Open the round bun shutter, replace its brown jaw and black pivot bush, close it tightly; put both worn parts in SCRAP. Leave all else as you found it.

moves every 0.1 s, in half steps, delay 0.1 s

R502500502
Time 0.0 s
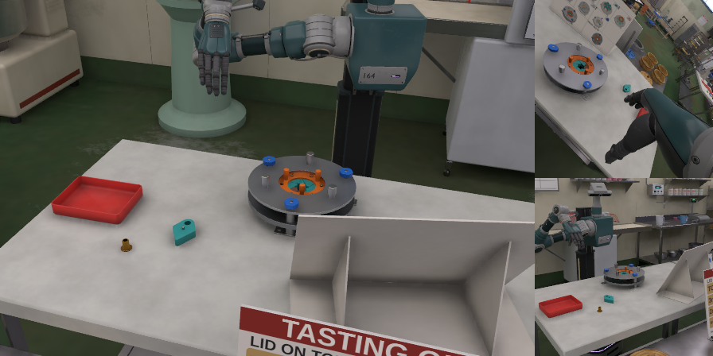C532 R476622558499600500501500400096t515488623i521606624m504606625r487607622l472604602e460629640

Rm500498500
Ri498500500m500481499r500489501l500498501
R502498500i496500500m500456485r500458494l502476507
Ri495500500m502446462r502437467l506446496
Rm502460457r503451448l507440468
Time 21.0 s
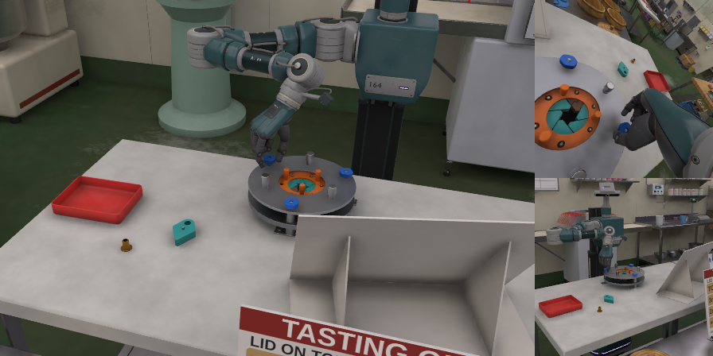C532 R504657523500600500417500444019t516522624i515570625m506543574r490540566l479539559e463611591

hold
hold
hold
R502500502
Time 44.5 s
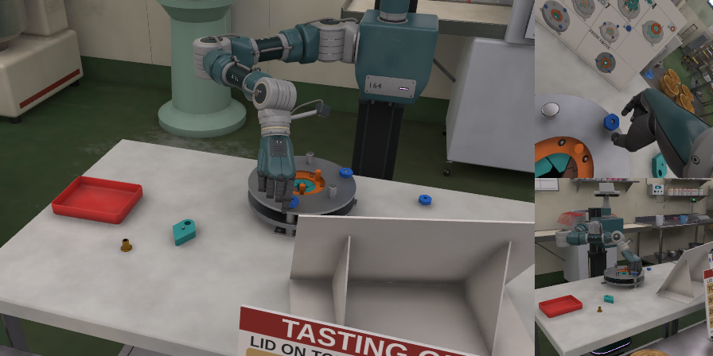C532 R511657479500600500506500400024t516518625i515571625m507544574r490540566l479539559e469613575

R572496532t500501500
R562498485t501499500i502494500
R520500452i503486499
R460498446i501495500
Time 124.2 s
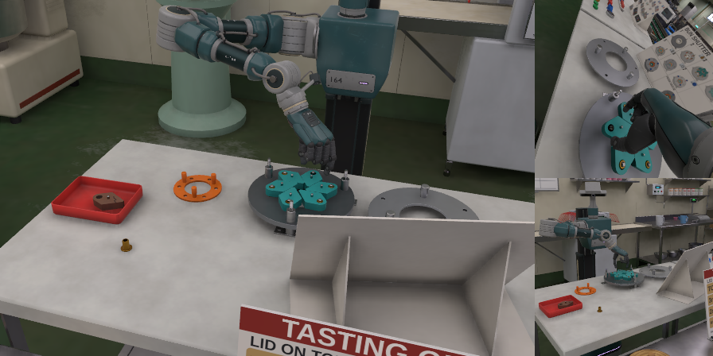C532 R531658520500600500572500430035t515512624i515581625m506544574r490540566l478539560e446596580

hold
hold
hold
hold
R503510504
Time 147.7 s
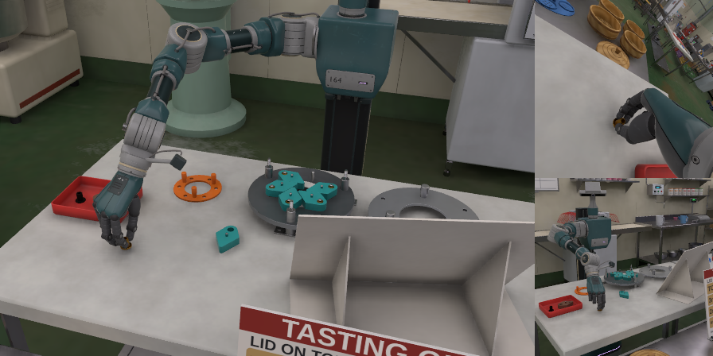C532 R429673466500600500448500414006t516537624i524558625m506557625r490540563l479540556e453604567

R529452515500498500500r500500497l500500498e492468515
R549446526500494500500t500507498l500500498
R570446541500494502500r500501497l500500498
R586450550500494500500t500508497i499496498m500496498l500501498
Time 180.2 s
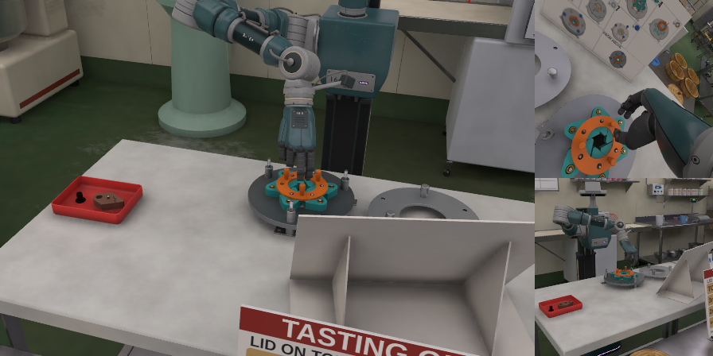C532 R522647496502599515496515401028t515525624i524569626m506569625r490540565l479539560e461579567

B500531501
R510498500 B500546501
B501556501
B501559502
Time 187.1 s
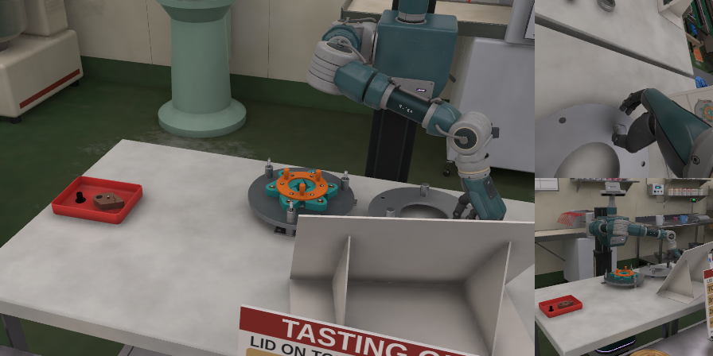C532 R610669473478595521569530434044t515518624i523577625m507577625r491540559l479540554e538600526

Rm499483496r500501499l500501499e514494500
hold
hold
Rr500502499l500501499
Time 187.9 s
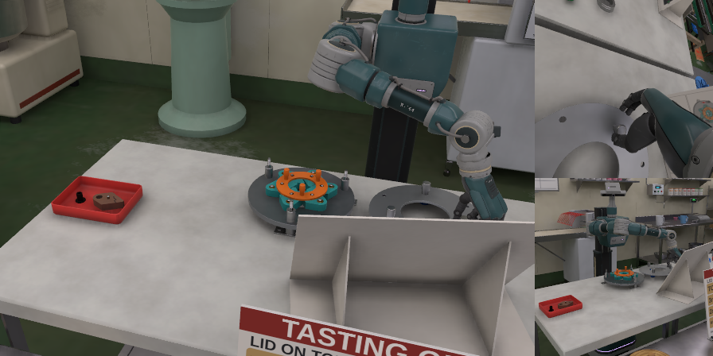C532 R610668473477595522569531434044t516518624i523577625m506577625r490543556l478542551e539599526

hold
hold
R498472502
R496450503
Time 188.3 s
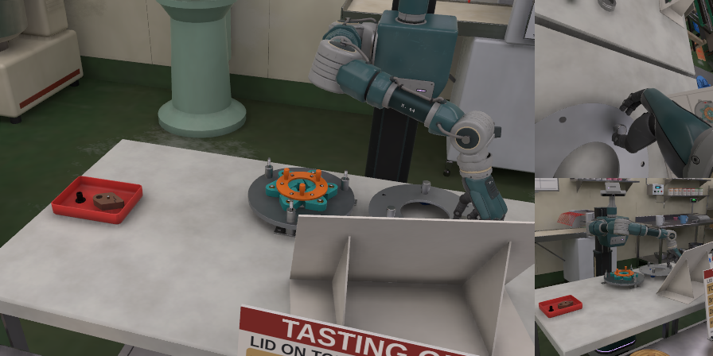C532 R610668473477595522569532435044t515518624i523577625m506577625r490543556l478542551e539599526

R489434506
R479432508503500506500e484466513
R459428511e470460517
R440426514505502505500e453464524
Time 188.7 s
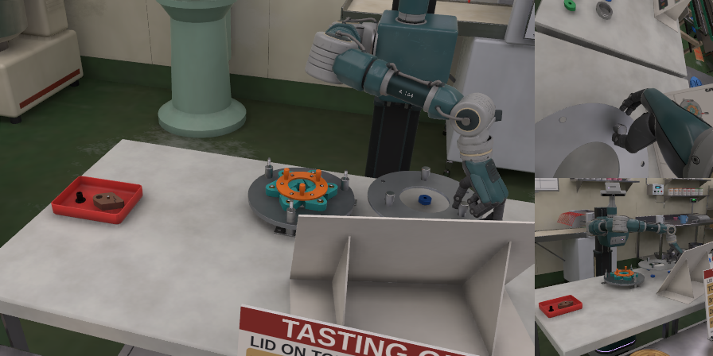C532 R608657474477595522569532434044t515519624i523577625m506577625r490543556l478542551e536594527

R424432517e440470530
R416438518e437470535
R410448521505500505500e435476537
R406456522e434484540
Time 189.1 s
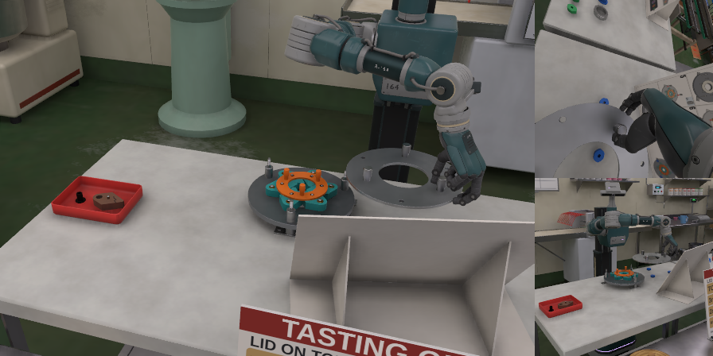C532 R593644477477595522568532434044t515519624i523577625m506577625r490543556l478542551e524587533

R404466522507500507500e434492544
R402472523e437496545
R402482523e437502547
R400488523505502505500e439504549
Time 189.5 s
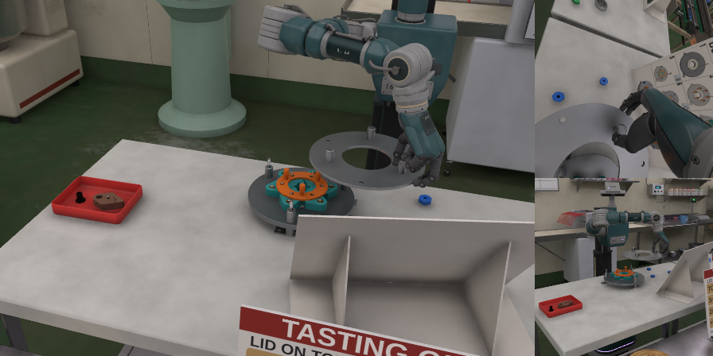C532 R572637482476594524568534434044t515519624i523577625m506577625r490543556l478542551e509585543

R402502523e442510550
R406514522e445520548
R418532520505500505500t501533490e454526540
R434542515e467524530
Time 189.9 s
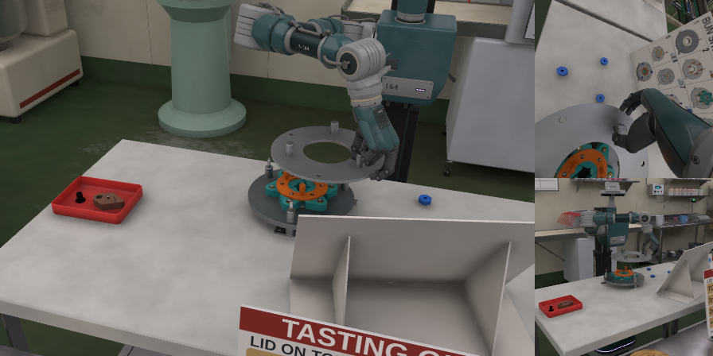C532 R551638487476594524567534434044t515519624i523577625m506577625r490543556l478542551e496587553

R459544511505500505500e479518520
R481542505505500505500e489518508
R494536503e498514498
R500530502505500505500e500510498
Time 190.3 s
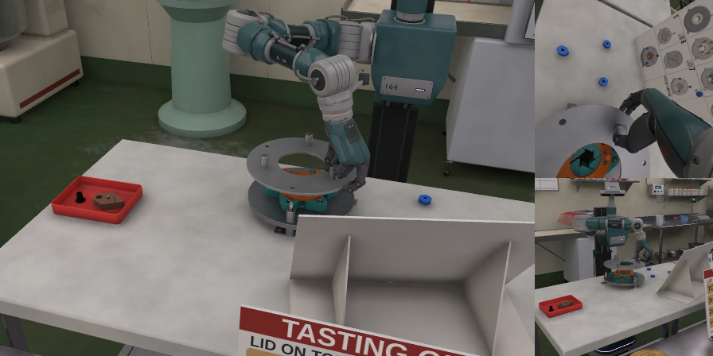C532 R541647489476594525567535434044t514518624i523577625m506577625r490543556l478542551e490592558

R502514502e500504500
Re502502498
hold
hold
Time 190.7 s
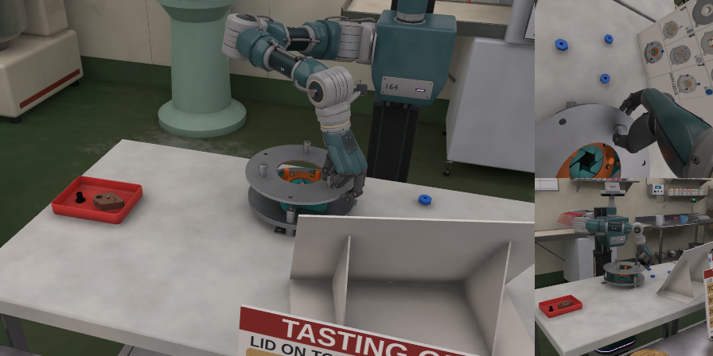C532 R540652489475594525567535434044t514518624i523577625m506577625r490543556l478542551e490594558

R506498501503504504500
R509502503503506504500
R507504503
R505502503
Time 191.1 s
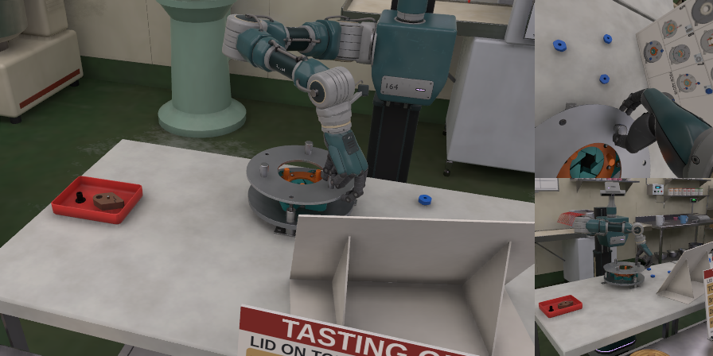C532 R541653489476594526565535433044t514518624i523577625m506577625r490543556l478542551e490595558

R502502502
R502502502
hold
hold
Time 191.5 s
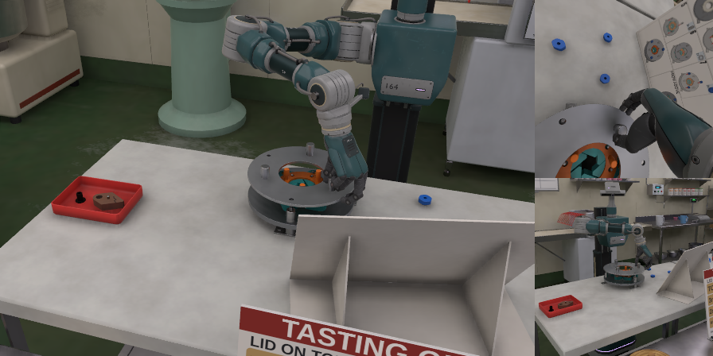C532 R541654489476594526565535433044t514518624i523577625m506577625r490543556l478542551e490595558

hold
Rt504533490
hold
R504494501
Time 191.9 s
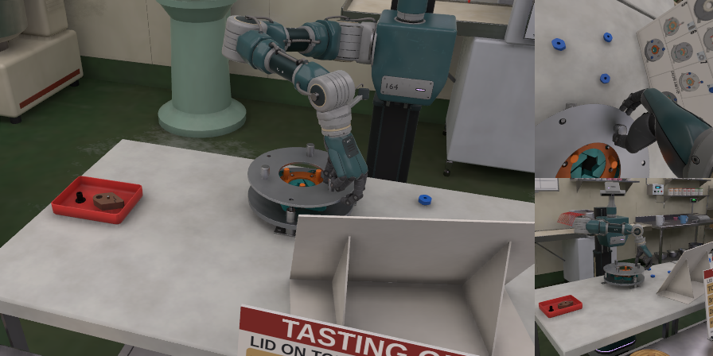C532 R541654489476594526565535432044t514518624i523577625m506577625r490543556l478542551e490595558

R506494501
hold
hold
R502494502505502503500
R502496502
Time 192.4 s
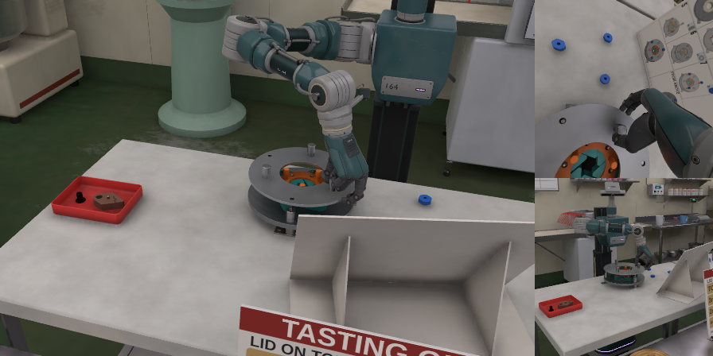C532 R541654489476594526565535433044t515518624i523577625m506577625r490543556l478542551e490595558

R504500501505500503500
R504504501503498504500
R504506501502498502500
R502508502
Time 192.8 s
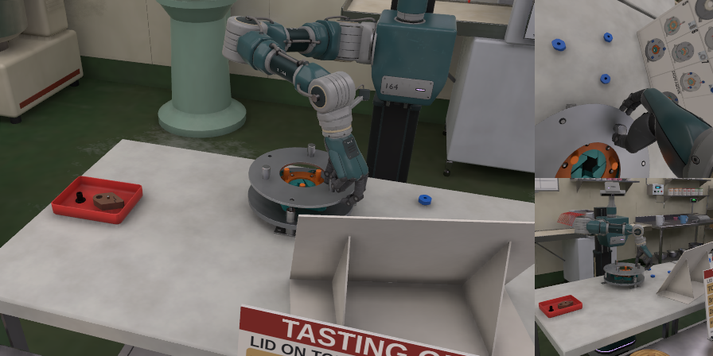C532 R541655489476593527565536433044t515518624i523577625m506577625r490543556l478542551e490596557

R502508502500500502500e497502505
R502508502500500502500e495502507
R502508502e497502505
R502508502e500502500
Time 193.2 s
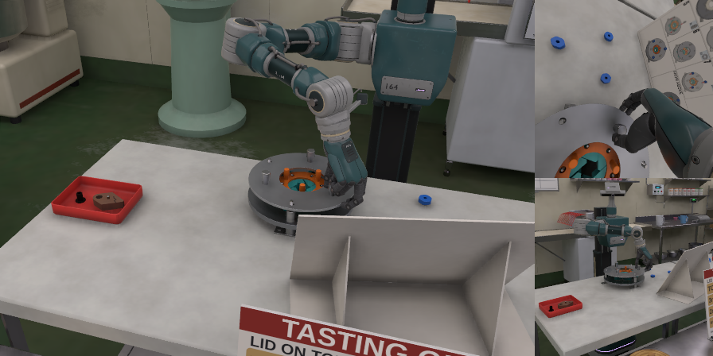C532 R541658489477594525566533432044t515518624i523577625m506577625r490543556l478542551e489597558

Re500502498
hold
hold
hold
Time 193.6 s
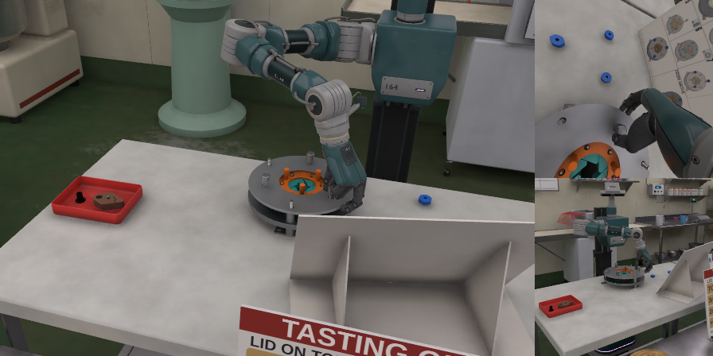C532 R541659489478594525566533432044t515518624i523577625m506577625r490543556l478542551e489598558

R502498502500500500500t501517497i499491499m500491498
Rt501500500i500499500m500499500
R503496504t500499500i500501500m500501500
Rt500499500i500502500m500502500
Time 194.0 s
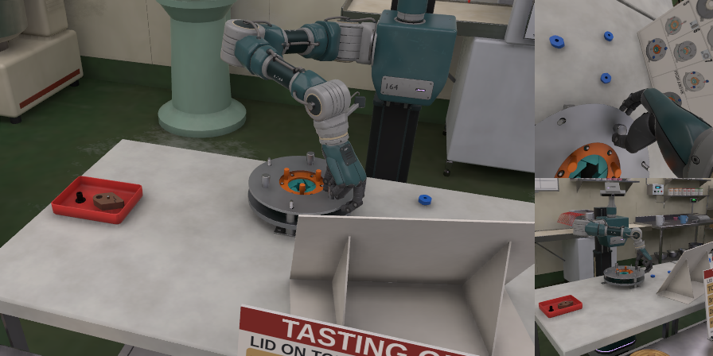C532 R541659489479595524566532432045t515517624i523578626m506578625r490543556l478542551e488598559

R502496502t500499500i500502500m500502500
R502496502t500498500i500502500m500502500
R502488502500500500500t500492500i500506500m500506500r500499504l501498502
R502478502t500494500i500505500m500505500l501497503
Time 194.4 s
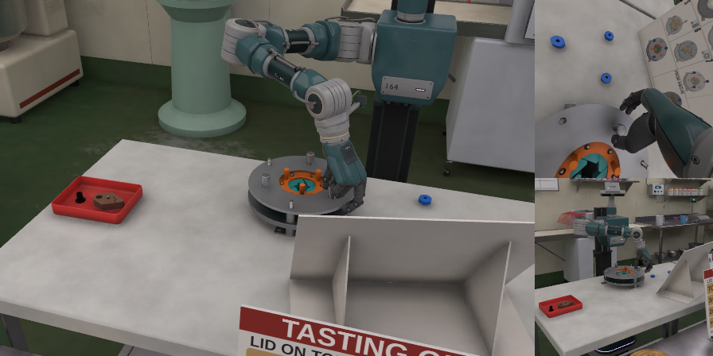C532 R541659489478594525566533432050t515515624i523580626m506580625r490543556l478542551e489597558

R502468502i500502500m500502500r500498507l500498505
R502460502t501500500i500499500m500499500
R502446500t500501500r499501503l500500503e504476501
R502436500r500500502e507466503
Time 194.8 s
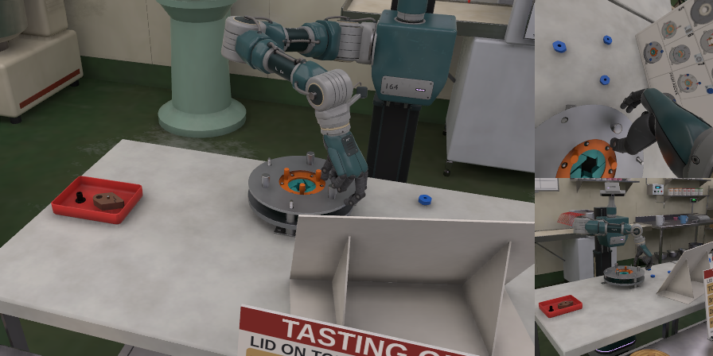C532 R541654489478594525566533432060t515509624i523585626m506585625r490541562l478539555e489596559

R504454501r500500502l501500502e504480501
hold
Rr500499501l500500502
Rr500499501
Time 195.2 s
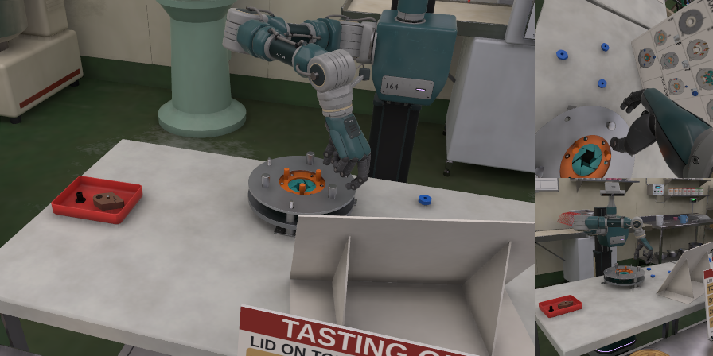C532 R541644489478594525566533433058t515510624i523584626m506584626r490541565l479539558e490591559

R502498502l500500501
Rt500498500i499503500m500495498
Rt500491501i497510501m499481489
Rt500483500i494517500m499464468
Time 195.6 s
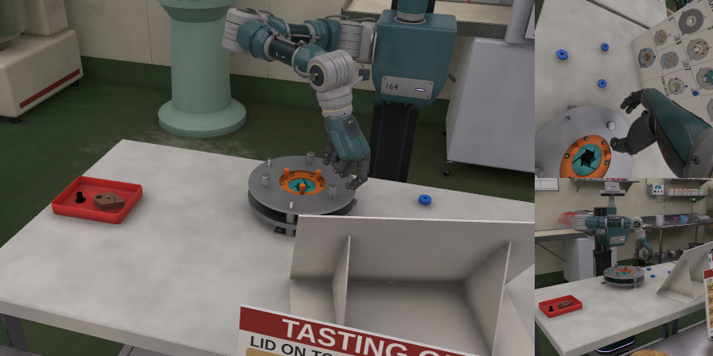C532 R541644489478594525566533433059t515509625i523586626m506580624r490540566l478539560e490591559

Rt500482499i493517498m500468461
Rt500487498i495510497m501483464
hold
hold
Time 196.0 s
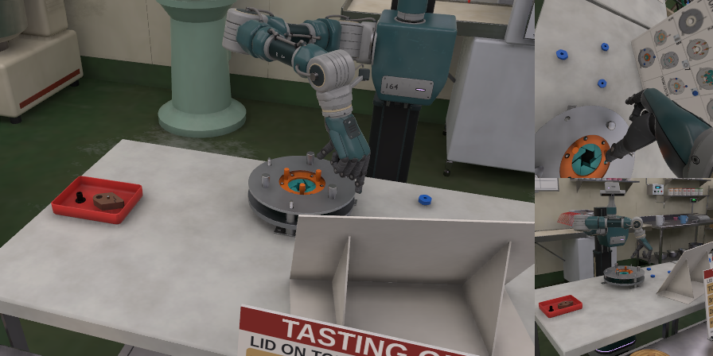C532 R541644489478594525566533433069t515489623i516603625m506544579r490540566l479539560e490591559

Rm500500497
Rm500500499
R504498501t500507502i500498501
R518488499498496498500t500513502i500492501
R534478496495492497500t500516501i500489500
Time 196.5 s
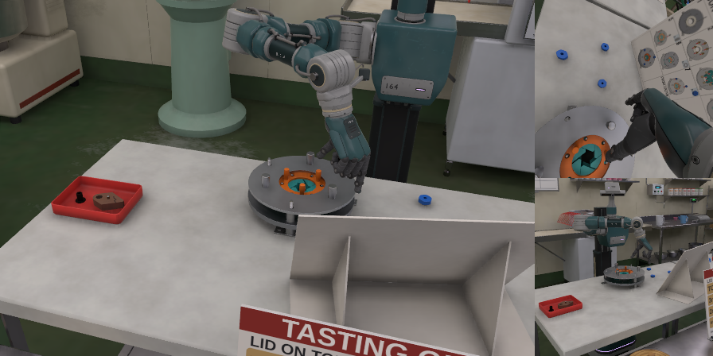C532 R541644489478594525566533433066t515491624i515601625m506544574r490540566l479539560e490591559

R554480493495490495500i500490500
R567492491493488495500t500509499i500491499
R583506488493486493500t500511500i500489500e527504467
R593514486492484491500t500511500i500489500e532508462
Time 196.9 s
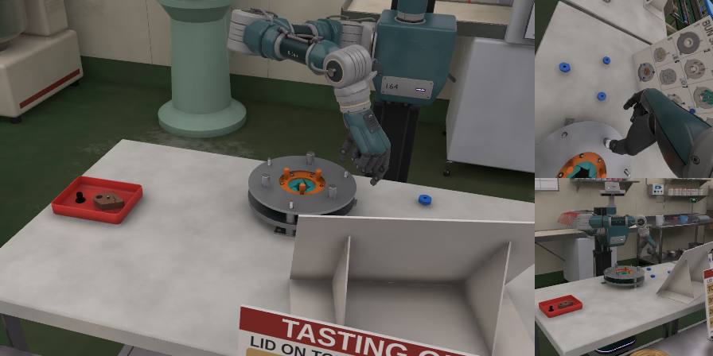C532 R551641487480596520571529436045t515506624i515588626m506544574r490540566l479539560e493591555

R601522485492482489500t500511500i500490500m500500499r500500499l500500499e537514457
R603526485490480490500t500499500i500499500m501500500r500501500l501500500e541520455
R601530485490480488500t500501500i500499500m501500500r500500501e541524456
R601534485492482487500t501513498i501484497m500500499r500500499l500500499
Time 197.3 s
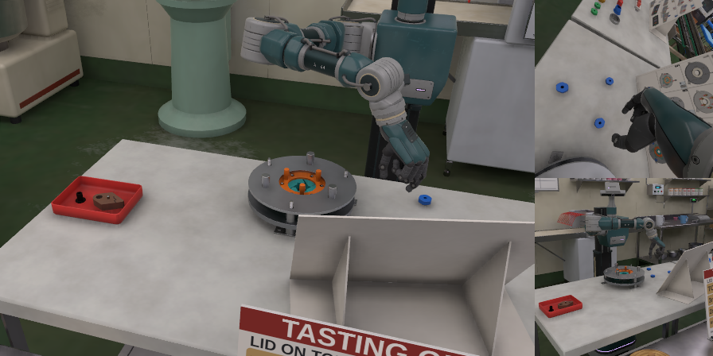C532 R571645483484598512581520444028t515517624i515576625m506544574r490540566l479539559e501593546

R597538484492482487500t500501500i500499500m499500500r500499500l500500501
R597542486492482487500t500498500r499500500l500500501
R591546487494482489500r500500501l500500501e549540463
R583548488494482489500e547542468
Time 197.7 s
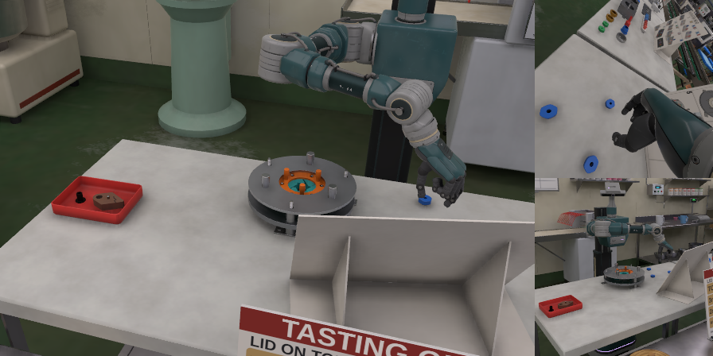C532 R591653479491600505589510455024t515519624i516574625m506544574r490540566l479539560e511600537

R567546491494486489500e538542475
R550544494494490491500
R534542496497492494500
R522538498497494496500
